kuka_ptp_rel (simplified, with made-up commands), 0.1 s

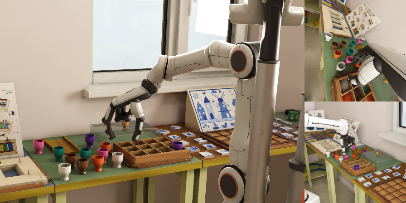R joints 15 -4 111 20 58 -78, 572 -17 887, 1 2 -100, 87 49 3, 63, tips 21 24 176, 34 109 178, 9 108 178, -14 57 94, -31 55 84. Torso joints 281. Base. Camera -564 1143 1382, 64 -74 -22, -75 -66 4

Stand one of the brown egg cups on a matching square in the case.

PTP_REL {A1 -3.00, A2 1.13, A3 -1.06, A4 -0.36, A5 -1.90, A6 3.09}
GRIP(62.8)
